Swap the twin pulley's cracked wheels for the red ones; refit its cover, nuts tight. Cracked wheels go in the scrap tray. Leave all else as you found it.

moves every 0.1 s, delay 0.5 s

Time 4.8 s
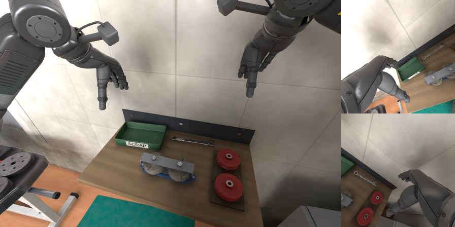C536 R553542342500600500522500597096t515488623i521606624m504606625r487607622l472604602e603526278 L463552344500600500478500403096t515512623i521394624m504394625r487393622l472396602e393553306 E514536

hold
hold
hold
hold
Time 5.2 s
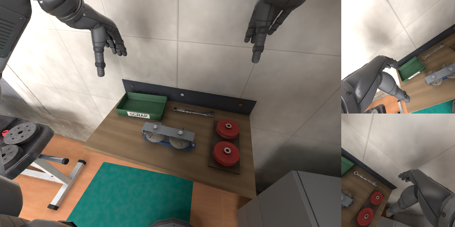C546 R554539343500600500523500597096t515488623i521606624m504606625r487607622l472604602e604522279 L464548346500600500477500403096t515512623i521394624m504394625r487393622l472396602e393550308 E514545

hold
Li498500500m500512501r500507501l500501500
Li496500500m500543488r500533498l502518507
Li495500500m501559464r502561474l505549500
Lm502545454r502555453l507563475
Li498500500m502520465r504531452l505544455
Lr502506471l503516461
Lm501502493r500501491l501501481
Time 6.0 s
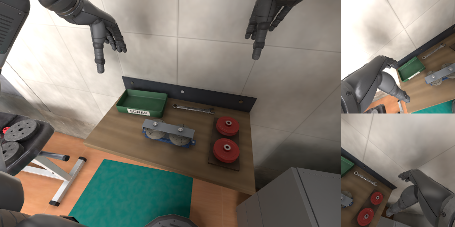C547 R554539343500600500523500597096t515488623i521606624m504606625r487607622l472604602e604522279 L464548346500600500477500403096t515512623i521394624m504396626r488394622l472396602e393549308 E514546

Lm500501495r500500494l501500493
R501500498 L501504500t500495501i500505501l501500495
R508500494 L507509502t500490501i500510501e514492511
R516500489 L516517505t500488501i500511501e515488512
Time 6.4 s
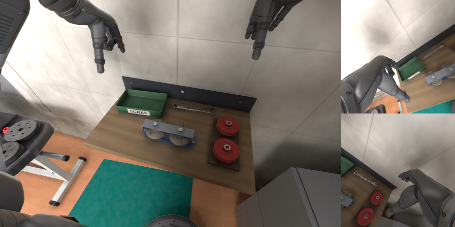C547 R554539343500600500523500597096t515488623i521606624m504606625r487607622l472604602e604522279 L464548346500600500477500403072t515512623i516396624m506455582r490459580l478461582e393549308 E514546

R525500485 L526526508t500489500i499513496e520488515
R527500484 L534533510500499500500t500489494i500513488e528495521
R523500486 L538537512t500488487i501514483
R514501491 L539539513t500488484i501510487
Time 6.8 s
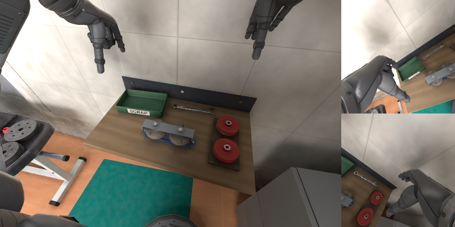C547 R555539343500600500523500597096t515488623i521606624m504606625r487607622l472604602e604522279 L465548346500600500477500403070t515511623i516396624m506457574r490460567l479461561e394550308 E514546

R505501496 L538539513t501491487i501510493
L538538513501499499500t501489493i501510498
L539538513i501505500
L540538512i500504500
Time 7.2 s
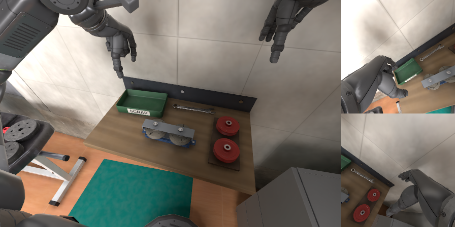C547 R563538338500600501523500597096t515488623i521606624m504606625r487607622l472604602e611524274 L474557349500600500477500403046t515496624i515414621m506457574r490460566l479461559e396548311 E514546

L541539512t500499500i500502500
L540538512500499500500
L540538512t500499500
L539538512t500499500i500502500
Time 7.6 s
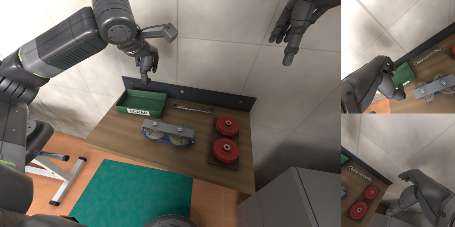C547 R567539336500600500523500597096t515488623i521606624m504606625r487607622l472604602e614525271 L490571354500600500478500402025t516482607i517428607m506457574r490460566l479461559e407553318 E514546

L538539513t501495498i501505498m500500498r500500498l500500499
L534537513t500499500i500501500m500499500r500501500l500500501
L528536513t501499500i500498500r500500501
L520533512501499499500t500500501r500500501l500500501
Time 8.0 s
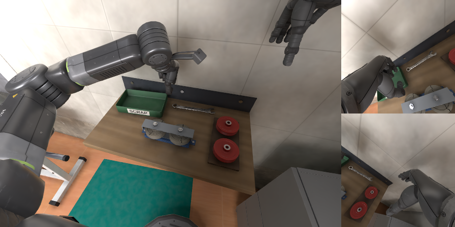C547 R567539336500600500523500597096t515488623i521606624m504606625r487607622l472604602e614524271 L506586360500600500479500402018t517477606i517432607m506457574r490460566l479461559e421559324 E514546

L514530512m500500501
L509529512
L505529513
L504530513
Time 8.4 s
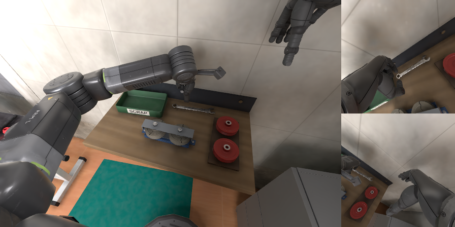C547 R567539336500600500523500597096t515488623i521606624m504606625r487607622l472604602e614524271 L522601365499600500480499402013t517474605i518435607m506457573r490460565l479461559e435566327 E514546

L503529514
L502528512
L501524510
L501518507
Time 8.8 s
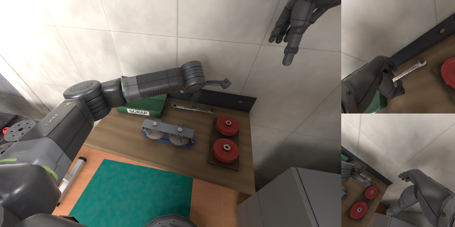C547 R567539336500600500523500597096t515488623i521606624m504606625r487607622l472604602e613524271 L529613370500600500480500402015t517474606i517432607m506456574r490460566l478461560e443572327 E514546

hold
hold
hold
hold
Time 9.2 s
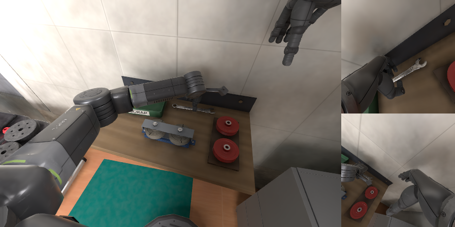C547 R567539336500600500523500597096t515488623i521606624m504606625r487607622l472604602e613524271 L531624376500600500480500402015t517474606i517432607m506456574r490460566l478461560e446577325 E514546

hold
hold
L498501499
R497500500 L497501499
